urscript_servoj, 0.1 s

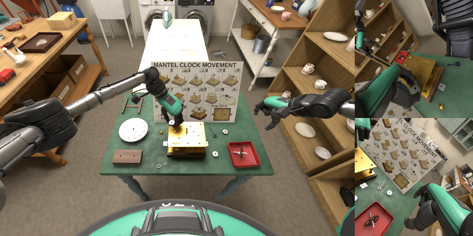R joints 12 84 -32 117 60 -40 25, 429 -330 1034, 1 1 -100, 97 26 1, 39, tips 15 9 124, 15 84 125, 6 43 74, -10 41 66, -21 39 60. L joints 61 18 -74 59 101 -78 -90, 464 23 968, 0 0 -100, 53 85 0, 18, tips 15 -28 124, 24 -62 125, 6 -61 125, -10 -42 56, -22 -41 51. Torso joints 436. Base. Head 0 52. Camera 77 -1 1489, 62 0 -78, 0 -100 0
servoj([0.2126, 1.4613, -0.5626, 2.0361, 1.0465, -0.6907, 0.4322]) # right
rq_move(151) # right
set_thumb([0.015, 0.009, 0.124]) # right
set_index([0.015, 0.084, 0.125]) # right
set_middle([0.006, 0.043, 0.074]) # right
set_ring([-0.010, 0.041, 0.066]) # right
set_little([-0.021, 0.039, 0.060]) # right
servoj([1.0661, 0.3227, -1.2989, 1.0321, 1.7625, -1.3636, -1.5732]) # left
rq_move(206) # left
set_thumb([0.015, -0.028, 0.124]) # left
set_index([0.024, -0.062, 0.125]) # left
set_middle([0.006, -0.061, 0.125]) # left
set_ring([-0.010, -0.042, 0.056]) # left
set_little([-0.022, -0.041, 0.051]) # left
set_torso([0.436])
set_base([0.000, 0.000, 0.0000])
set_head([0.0015, 0.8994])

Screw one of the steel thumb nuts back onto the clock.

servoj([0.2134, 1.4611, -0.5620, 2.0390, 1.0443, -0.6931, 0.4354]) # right
set_middle([0.006, 0.043, 0.075]) # right
servoj([1.0269, 0.4220, -1.2880, 1.1912, 1.7185, -1.2056, -1.3148]) # left
rq_move(201) # left
set_index([0.024, -0.063, 0.125]) # left
set_middle([0.006, -0.063, 0.125]) # left
set_ring([-0.011, -0.041, 0.057]) # left
set_little([-0.022, -0.041, 0.052]) # left
set_base([0.000, 0.000, -0.0006])
set_head([0.0004, 0.8982])
